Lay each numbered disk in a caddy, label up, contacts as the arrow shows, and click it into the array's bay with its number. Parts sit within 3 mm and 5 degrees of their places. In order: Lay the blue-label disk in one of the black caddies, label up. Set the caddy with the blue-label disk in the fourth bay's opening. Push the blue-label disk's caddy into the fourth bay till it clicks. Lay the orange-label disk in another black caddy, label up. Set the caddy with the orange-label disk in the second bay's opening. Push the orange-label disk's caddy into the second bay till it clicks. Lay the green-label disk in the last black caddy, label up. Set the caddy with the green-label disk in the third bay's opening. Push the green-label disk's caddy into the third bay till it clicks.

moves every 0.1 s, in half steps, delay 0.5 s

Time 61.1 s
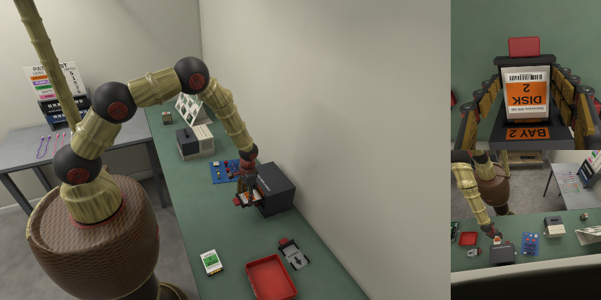C537 R519727458500600500462500592075e468569433

R528492510
R515492504501500498500
hold
hold
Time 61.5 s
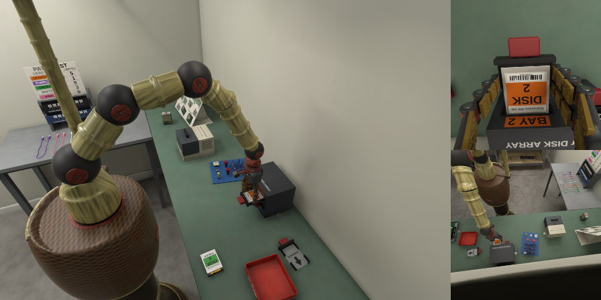C537 R526727461499600500462500592075e471572433

hold
R497494497501500498513
hold
hold
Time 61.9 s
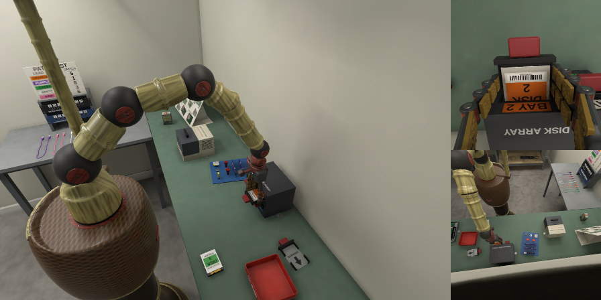C537 R530727463499600500462499592075e472574434

hold
hold
hold
hold
R498498499
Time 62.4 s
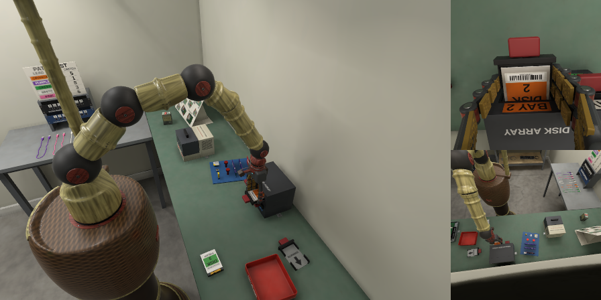C537 R530727462500600501462499592075e472574434

R495488496
R489468495
R476462489501496496467
R459472482501488496500
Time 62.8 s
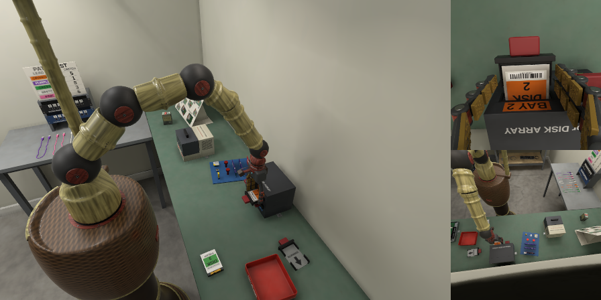C537 R530727462500600501462499592088e472574434

R445486476501482496500
R441494473501480496500
R454506478501482498500
R476524489502486499500
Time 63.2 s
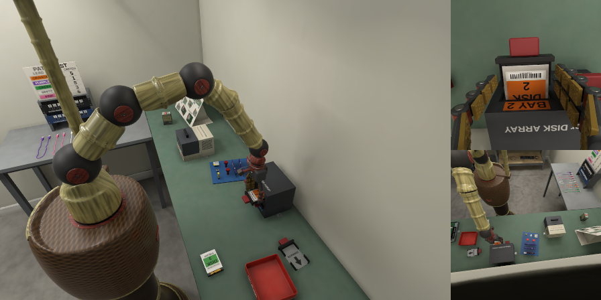C537 R529723462501600501462500592088e469569433

R501528498502490499500
R516518503
R528504510
R537496515
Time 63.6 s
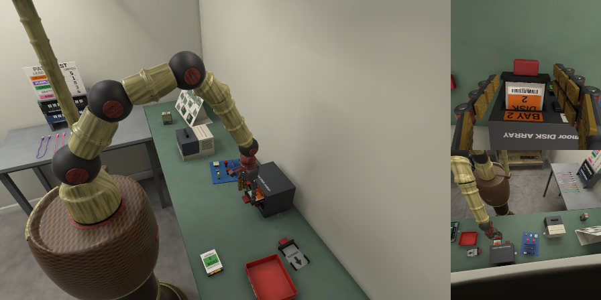C537 R518721457504600502450500587075e465563431

R543496517
R547496518
R540498514
R530496511
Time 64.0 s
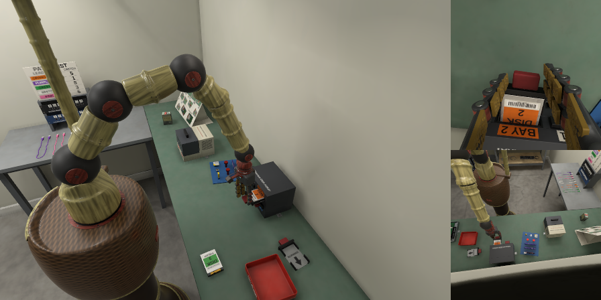C537 R519726458504600503445500583055e467567432

R523494509
R519496506
R523496509
R530496511
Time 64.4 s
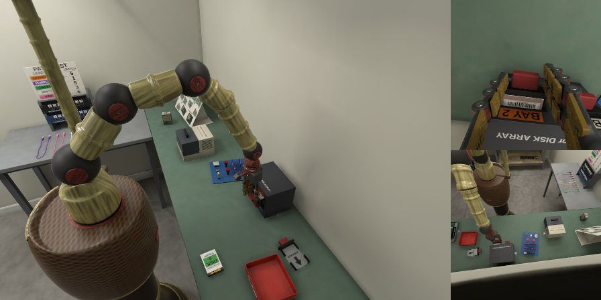C537 R529727462504600503445500584055e471572433

R532498511
R532498511
R521498508
R502498501
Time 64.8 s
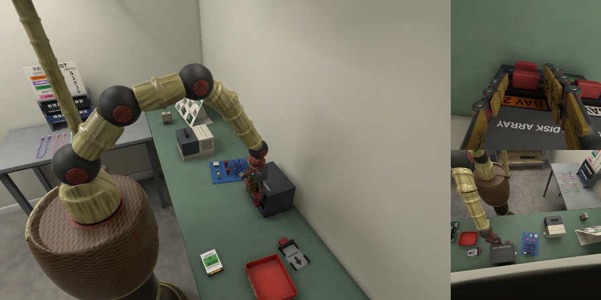C537 R531726463503600503445499583055e472575433

R493498496502500492490
R491498495501500496490
R493496496501500498490
hold
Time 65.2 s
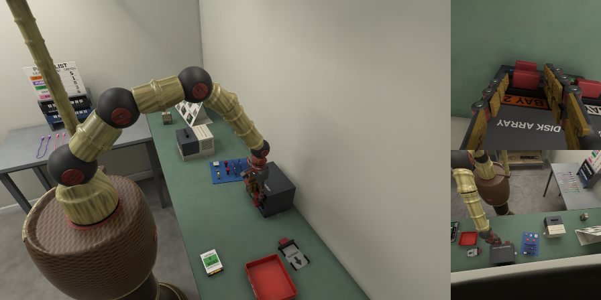C537 R532726463501600502444499583055e473576434

R495492496
R495494496501500498485
hold
hold
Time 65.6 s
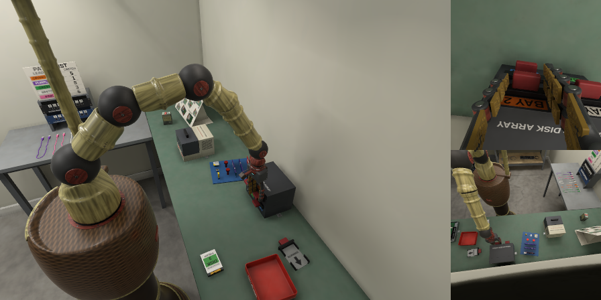C537 R532727463504600502445500583055e472573433

hold
R497496497500500500490
R493496496
R491496495
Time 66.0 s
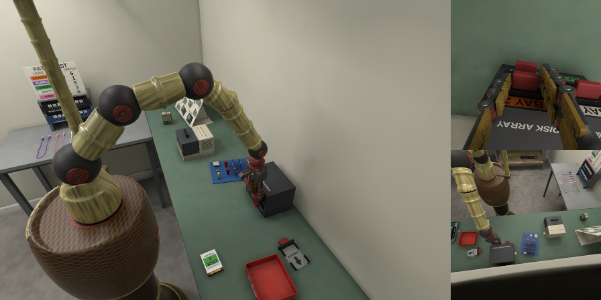C537 R531727463505600503445500583044e471573433

R489496495500500500511
hold
hold
hold
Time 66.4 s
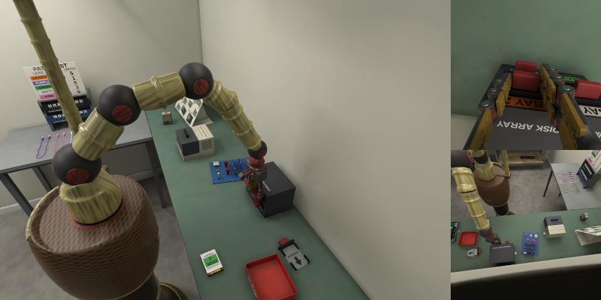C537 R531727463505600503445500583044e471573433

hold
R501496498
hold
hold
